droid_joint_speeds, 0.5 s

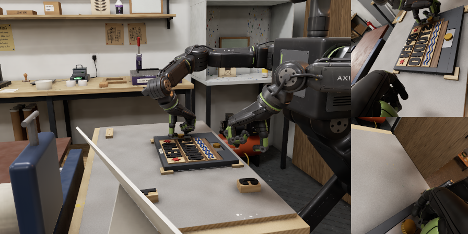R joints 92 13 -107 69 113 -109 -155, 452 -115 33, 0 1 -100, -86 -50 0, 20, tips 16 22 106, 17 72 108, 6 43 74, -10 40 66, -21 39 59. L joints 119 84 -120 134 88 -50 5, 358 240 106, 0 0 -100, -71 71 0, 21, tips 16 -22 107, 17 -71 108, 6 -44 74, -10 -40 66, -21 -39 59. Torso joints 382. Base. Camera 657 906 386, -17 -95 -26, -98 18 -2

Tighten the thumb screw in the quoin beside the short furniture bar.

[0.01, 0.00, -0.05, 0.00, 0.04, 0.04, 0.02, 0.87, 0.002, 0.009, 0.000, 0.003, -0.020, -0.001, 0.000, 0.000, 0.000, 0.000, 0.000, 0.000, 0.000, 0.000, 0.000, 0.00, 0.00, 0.00, 0.00, -0.01, 0.01, 0.00, 0.78, 0.000, 0.000, 0.000, 0.000, 0.000, 0.000, 0.000, 0.000, 0.000, 0.000, 0.000, 0.000, 0.000, 0.000, 0.000, 0.002, 0.000, 0.000, 0.000]
